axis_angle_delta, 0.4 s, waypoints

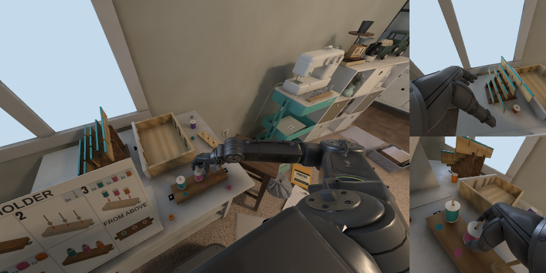R 405 -143 79, -14 35 -93, 92 38 0, 27, tips 13 12 104, 13 67 106, 5 36 63, -9 33 55, -18 33 50. L 490 343 371, 15 -48 -87, -96 -29 0, 81, tips 13 10 103, 18 -89 104, 3 -90 105, -11 -90 102, -24 -88 86. Base. Head -26 46. Camera 125 -35 603, 63 -31 -72, -44 -90 0

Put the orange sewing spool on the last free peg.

right position: 1.4 -1.0 5.6; gripper: 2.8; thumb: 0.0 0.0 0.0; index: 0.0 0.1 0.0; middle: 0.0 0.0 0.0; ring: 0.0 0.1 0.0; little: 0.0 0.0 0.1
left position: 0.0 0.0 0.0; index: 0.0 0.0 0.0; middle: 0.0 0.0 0.0
base: 0.0 0.0 0.0
head: -0.2 0.0
